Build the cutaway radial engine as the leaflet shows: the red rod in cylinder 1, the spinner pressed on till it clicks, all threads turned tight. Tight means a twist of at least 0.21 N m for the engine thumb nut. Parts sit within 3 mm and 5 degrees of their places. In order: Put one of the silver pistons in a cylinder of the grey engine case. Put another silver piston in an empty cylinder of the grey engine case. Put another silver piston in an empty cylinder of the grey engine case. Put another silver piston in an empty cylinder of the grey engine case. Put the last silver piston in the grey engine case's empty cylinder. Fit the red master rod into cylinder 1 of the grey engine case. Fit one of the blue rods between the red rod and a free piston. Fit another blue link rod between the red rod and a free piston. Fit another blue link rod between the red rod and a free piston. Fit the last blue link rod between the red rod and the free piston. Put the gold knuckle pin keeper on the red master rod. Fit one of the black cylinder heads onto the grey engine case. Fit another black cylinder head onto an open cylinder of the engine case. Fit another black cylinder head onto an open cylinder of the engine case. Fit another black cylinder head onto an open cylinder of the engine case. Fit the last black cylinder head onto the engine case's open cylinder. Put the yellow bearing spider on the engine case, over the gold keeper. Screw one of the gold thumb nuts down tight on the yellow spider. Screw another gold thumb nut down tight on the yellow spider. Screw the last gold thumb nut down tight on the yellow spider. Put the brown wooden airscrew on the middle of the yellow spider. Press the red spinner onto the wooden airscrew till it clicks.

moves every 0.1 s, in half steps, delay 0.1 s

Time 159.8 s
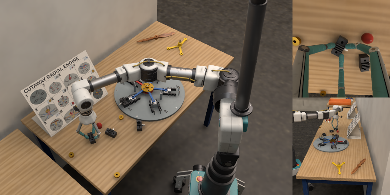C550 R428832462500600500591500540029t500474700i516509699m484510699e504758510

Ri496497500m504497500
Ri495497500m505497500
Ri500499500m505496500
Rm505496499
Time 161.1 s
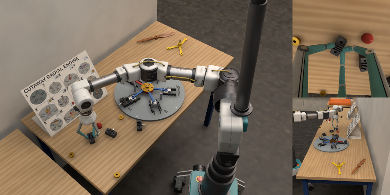C550 R428832462500600500591500540016t500473699i506507698m495507698e504758510

hold
Ri495487496m504486495
R502492498
R502480498i496487496m503486496
R506458500
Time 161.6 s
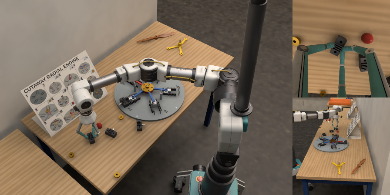C550 R428832462500600500591500540016t500472700i506506698m495506698e504758510

R512430504i497486497m502486497
R527410515500502500500
R545400526500504500500
R570404544500508500500e531452585
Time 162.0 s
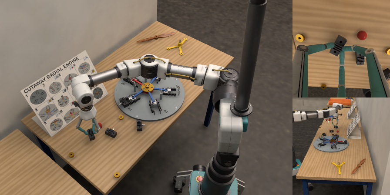C550 R431820464500600500592500540016t500472700i506506698m494506698e505752515

R592416557500512500500
R611432568500514500500i499487496
R625448576500516498500
R631462579500516498500
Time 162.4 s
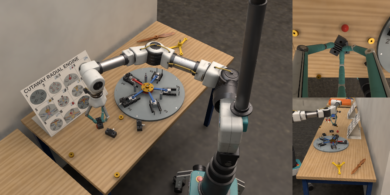C550 R446808474499600500594501533016t500472700i506506698m495506698e513746534

R635474583500516498500
R635482585500516498500
R635490583500516498500
R637494583500518498500
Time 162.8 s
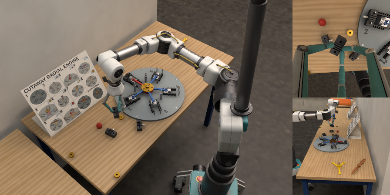C550 R467805488499600500597501525016t500472700i506506698m495506698e527746553

R637498583500518498500
R637498583500516498500
R635498583500516496500e627506585
R635498583500516496500
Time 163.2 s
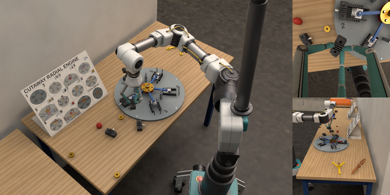C550 R486805500499600500599501517016t500472700i506505698m495506698e541747565

R635496583502516498500
R637498583500516498500
R635498583500516498500
R635502583500518498500
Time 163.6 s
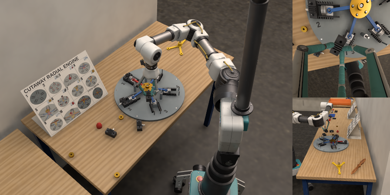C550 R510805516499600499600501507016t500472700i506505698m495506698e570749580

R635502583502518498500t500519494i498487497
R635508583502516498500
R635514583502514498500
R629524579500514498500
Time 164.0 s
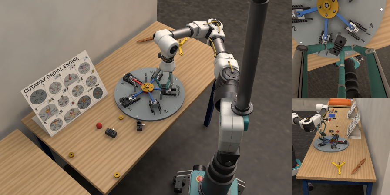C550 R532806530499600500600501497016t500472699i506505698m495506698e600752584

R623536574e697528471
R600544558500508500500
R569552540
R539544521
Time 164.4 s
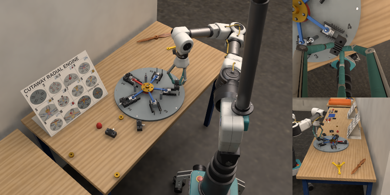C550 R549813541499600499600501492016t500472699i506505698m495506698e627756579

R518528507
hold
hold
hold
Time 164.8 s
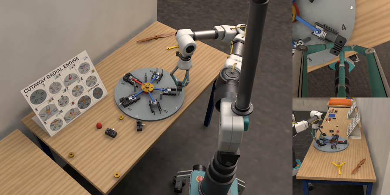C550 R551817542500600500600500492016t500472699i506505698m495506698e632757578

hold
R498502498500500496500
R498506498500498494500
R496514498
R498516498500498496500
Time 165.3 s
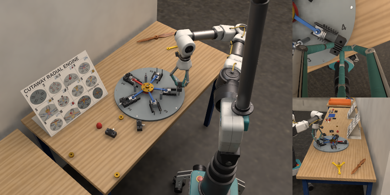C550 R551818542502600499600498493016t500472699i506505698m495506698e630756579

R502512498
R502506498
hold
hold
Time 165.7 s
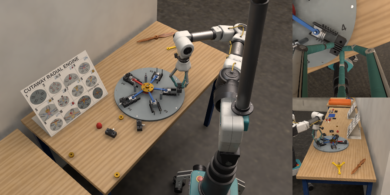C550 R551820542503600499600497493016t500472699i506505698m495506698e629756579

hold
R502512496
R502526496
R502538496
R502540496
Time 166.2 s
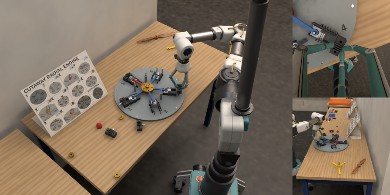C550 R551823542503600499600497493016t500472699i506506698m495506698e629756579

R502530498
R500520498t500515497i497492498m503493498
Rt500505499i499497499m500497499
Rt500499500i501500500m499500500
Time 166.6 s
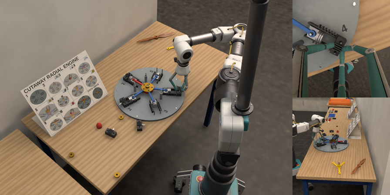C550 R551828542503600499600497493017t500472699i506506698m495506698e630756578

R502498498500502500500t500498500i501500500
Rt500498500i502500500m498500500
Rt500498500i503501500m497501500
Rt500495500i508504500m492503500
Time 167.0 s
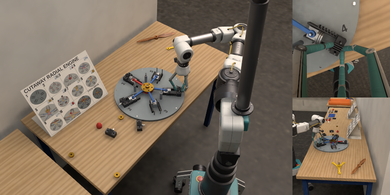C550 R551828542503600499600497492022t500469699i508507698m493507698e630756578

Rt500493500i515507501m485507501
Rt500495500i514507501m485507501
Rt500499500
Rt500503500m495502500
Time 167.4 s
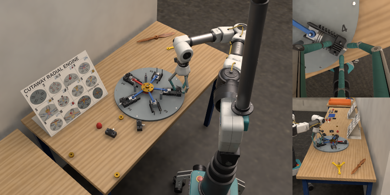C550 R551828542503600499600497492048t500463699i523514699m477514699e630756578

Rt500504500i502500500
Rt500504500m499500500
Rt500504500
Rt500504500
hold
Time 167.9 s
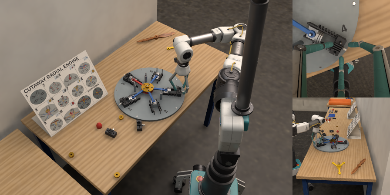C550 R551828542503600499600497492047t500469699i525514699m475515699e630756578

hold
hold
R502482496t500499500
R498466494t500504499i495497499m505497499
R483450481500498500500t500509498i489493497m511493497
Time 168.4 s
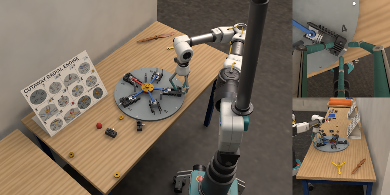C550 R551827542503600499600497492046t500470699i525514699m475515699e630756578

R465444461t500514497i483490495m517490495
R436452432500496500500t500497502i505503502m495503502
R413466409500494502500
R398482392500492502500
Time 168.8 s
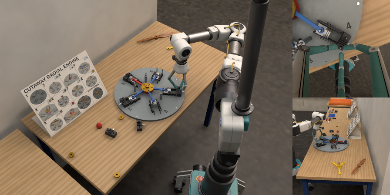C550 R545819536503600499600497494030t500476699i518510698m482510698e614755583

R392492386500490502500t500498500e302488507
R390496384500490502500m499500500
R390498384500490502500
R390500384500490504500
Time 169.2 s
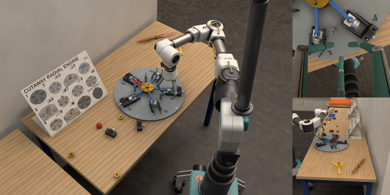C550 R529818521503600500600497498044t500472700i525514700m475514700e589754584

R390502384500490504500
R390506384500490504500
R392510384500490504500e349496427
R394518388500490504500e363500421
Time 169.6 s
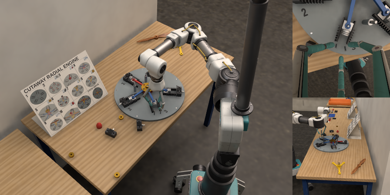C550 R511819503502600500600498504044t500472700i525514700m475514700e558752576

R402526395e383504424
R423534417498494502500
R448540442
R473530469
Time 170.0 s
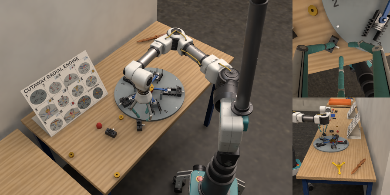C550 R494824485501600500600499509044t500472700i525514700m475514700e535753561

R489516484
R498504494500500502500
hold
hold
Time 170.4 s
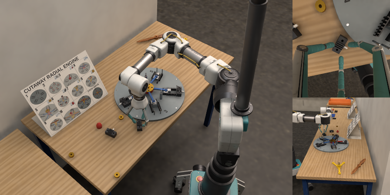C550 R491827482500600500600500509044t500472700i525514700m475514700e533755560

R502512498
R504526500
R504530500
R504524500
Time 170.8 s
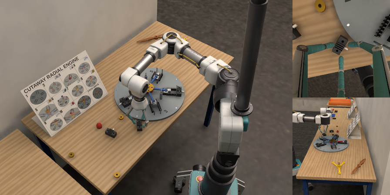C550 R491830482500600500600500509044t500472700i525514700m475514700e534756560

hold
hold
R502500498
Rt500503500i497498500m503498500
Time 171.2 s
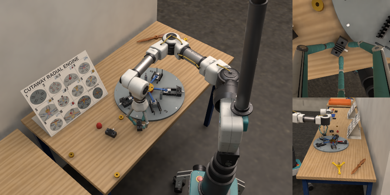C550 R491832482500600500600500509044t500472700i525514700m475514700e534757560

Rt500505500i495497500m505497500
Rt500505500m505497500
Rt500500499i495497500m505497500
Rt500499500i495497500m505497500
Ri495497500m506497500
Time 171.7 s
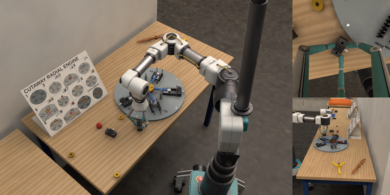C550 R492832482500600500600500509034t500474699i519511700m481511700e534757560

Ri495497499m506497499
Ri495496499m506496499
Rt500501500i495496500m505496500
Ri496497500m504496500
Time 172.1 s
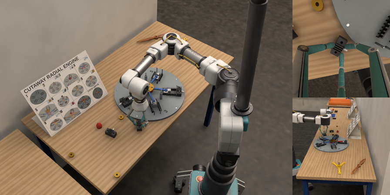C550 R492832482500600500600500509027t500472700i514509700m487509700e534757560

Ri495497500m505496500
Ri494496499m506496499
Rm506496499
Ri500499499m506495499
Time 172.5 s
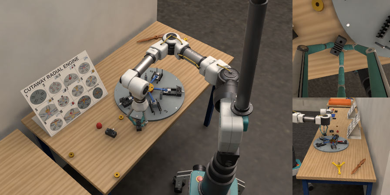C550 R491832482500600500600500509022t500471700i509506700m490507700e534757560

Rt500508498i495496498m506495497
Rt500514496i489493495m511491494
Rt500518495i483489493m515487492
Ri486489493m511487494
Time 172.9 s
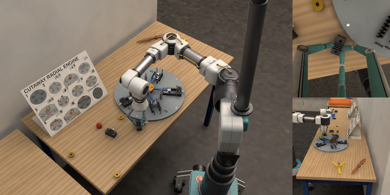C550 R491832482500600500600500509017t500472700i506506699m496507699e534757560

Rt500516496i488488494m514488493
Ri489488494m513489493
hold
hold
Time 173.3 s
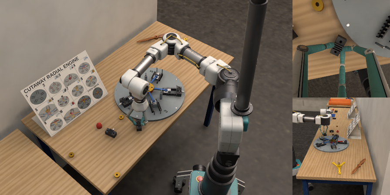C550 R491832482500600500600500509016t500472700i505506699m496506698e534757560

R502488498i486489493
R502474498500502500500
R504450498500518500500
R508430502500540502500
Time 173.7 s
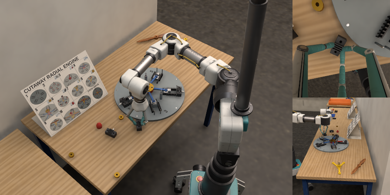C550 R492830482500600500600500509016t500472700i505506698m496506698e534756560

R518418509500568500500
R529416517500590500500e527460519
R545428528500604500500e543464532
R559442536500610500500e558470542
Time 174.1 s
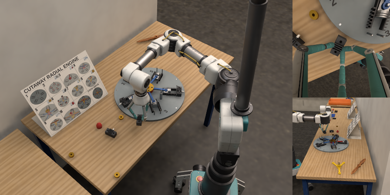C550 R494818484500600500596500472016t500472700i505506698m496506698e537750563

R572464545500614500500e572482549
R578482549500614500500
R578496549500612498500
R574506547500604498500
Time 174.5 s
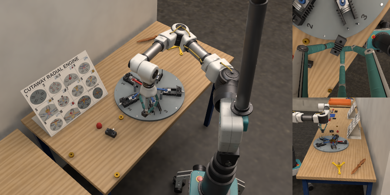C550 R503813491499600500568500427016t500472700i505506698m496506698e545747568

R561518538500580498500
R547528528500554500500
R529524515500528500500
hold
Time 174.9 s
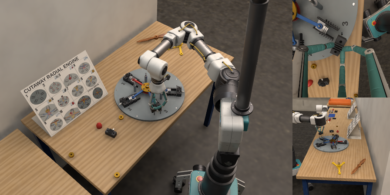C550 R514815498500600500526500403016t500472700i505506698m496506698e557749575

hold
hold
hold
R502498500502500498500
R502500500
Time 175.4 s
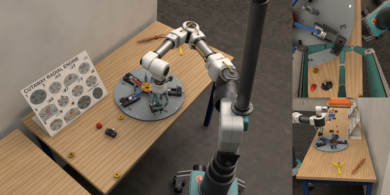C550 R515817499500600500520500402016t500472700i505506698m496506698e559750576

R502504500
R502506498
R502512498
R502516498
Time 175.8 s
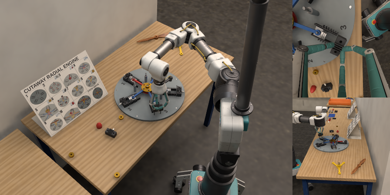C550 R515818499500600500520500402016t500472700i505506698m496506698e558750576

R502514498
hold
hold
hold
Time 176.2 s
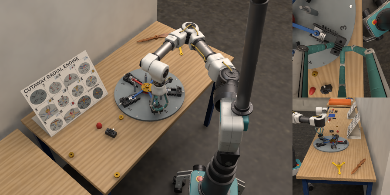C550 R516820499501600500520500402016t500472700i505506698m496506698e558751576

hold
R500512498
R500526498
R500538498
R500540498
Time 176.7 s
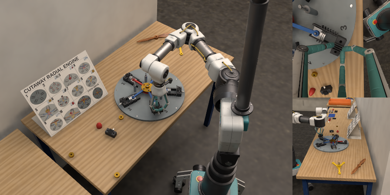C550 R515823499501600500520500402016t500472700i505506698m496506698e558753576

R502530498
R502520498t500512497i490492495m510491495
Rt500504499i496497498m503497498
Rt500499500i501500500m499500500
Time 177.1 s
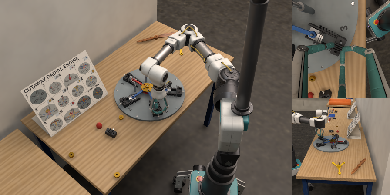C550 R515828499501600500520500402016t500472700i505506698m496507698e558755576

Rt500499500i501501500m499501500
Rt500498500i502501500m499501500
Rt500498500i502501500m498501500
Rt500494500i507503500m493503500
Rt500493500i515507501m483506501
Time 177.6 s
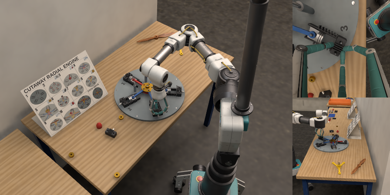C550 R515828499500600500520500402022t500469700i508508699m494509698e558755576

Rt500496500i515506501m483506501
Rt500501500
Rt500503500i505501500m495501500
R502498498t500504500
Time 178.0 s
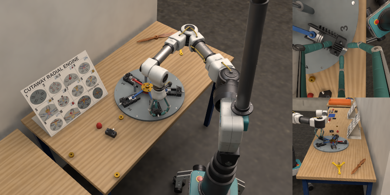C550 R515828499500600500520500402047t500464700i523514700m477515699e558755576

Rt500504500
Rt500504500
Rt500503500
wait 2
R502482498
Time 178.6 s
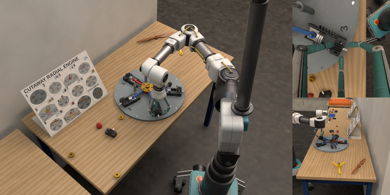C550 R515828499500600500520500402045t500470700i525515700m475514699e558755576

R498468496t500502500i498499500m501499500e504482502
R484454489500504500500t500501500i499500500m501500500
R461454477500508500500m500500501
R425466461500518500500i501500500m499500500
